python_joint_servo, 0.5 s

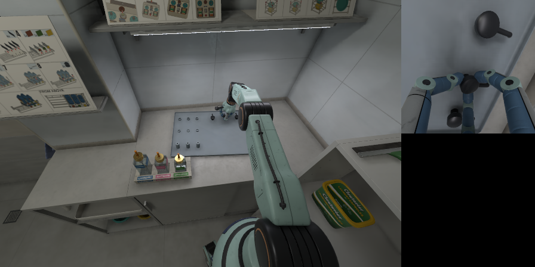R joints 22 74 35 10 57 5, 692 -258 846, 20 4 -98, 84 -53 15, 21, tips 0 -16 145, 17 10 146, -17 10 145. Torso joints 312. Base. Camera 42 181 1561, 61 -24 -76, -37 -93 0
arm.servo_j([0.387, 1.295, 0.610, 0.171, 0.993, 0.087])
arm.gripper.move(0.021)
arm.move_thumb(0.000, -0.016, 0.145)
arm.move_index(0.017, 0.010, 0.146)
arm.move_middle(-0.017, 0.010, 0.145)
torso.move(0.312)
base.move(0.000, 0.000, 0.000)

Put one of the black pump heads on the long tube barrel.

arm.servo_j([0.361, 1.139, 0.811, 0.158, 0.948, 0.059])
arm.move_thumb(0.000, 0.011, 0.127)
arm.move_index(-0.019, -0.012, 0.115)
arm.move_middle(0.019, -0.011, 0.115)
